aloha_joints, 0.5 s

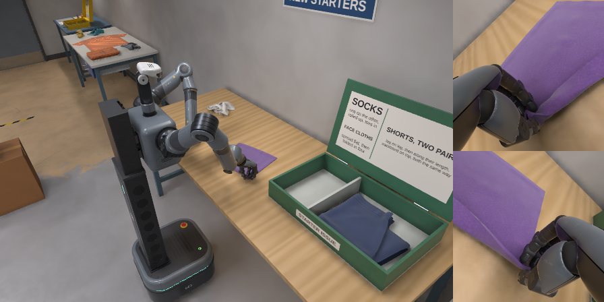R joints -17 134 -25 141 3 -18 117, 404 -290 29, -6 -1 -100, 99 13 -6, 10, tips 16 35 123, 25 61 124, 6 62 124, -14 58 121. L joints 115 32 -119 137 51 -66 141, 391 -40 29, -4 1 -100, -100 -2 4, 12, tips 17 -34 123, 25 -62 124, 6 -62 124, -14 -59 121. Torso joints 570. Base. Camera -310 -1376 1076, 40 72 -56, 85 -52 -6
[2.014, 0.564, -2.079, 2.382, 0.886, -1.159, 2.465, 0.12, 0.017, -0.034, 0.123, 0.025, -0.062, 0.124, 0.006, -0.062, 0.124, -0.014, -0.059, 0.121, -0.301, 2.343, -0.432, 2.461, 0.059, -0.319, 2.037, 0.10, 0.016, 0.035, 0.123, 0.025, 0.061, 0.124, 0.006, 0.062, 0.124, -0.014, 0.058, 0.121, 0.570, 0.000, 0.000, 0.000]

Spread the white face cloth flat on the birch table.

[2.008, 0.599, -2.053, 2.378, 0.971, -1.100, 2.389, 0.33, 0.017, -0.022, 0.123, 0.026, -0.071, 0.124, 0.006, -0.070, 0.124, -0.015, -0.070, 0.120, -0.350, 2.476, -0.373, 2.409, 0.010, -0.158, 2.130, 0.33, 0.016, 0.022, 0.124, 0.026, 0.071, 0.124, 0.006, 0.071, 0.124, -0.015, 0.071, 0.121, 0.570, 0.000, 0.000, 0.000]
